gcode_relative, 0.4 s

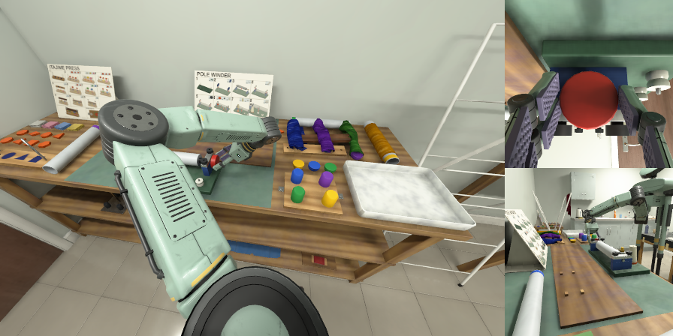R 730 149 71, 10 75 -65, -99 13 0, 54. Base. Head 2 45. Camera 237 2 530, 71 2 -71, 3 -100 0

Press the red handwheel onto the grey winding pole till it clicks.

G91 G1 X-1.4 Y-11.7 Z0.0 A0.0 B0.0 C0.0 S45.2
M100 (base) 0.1 0.3 0.1
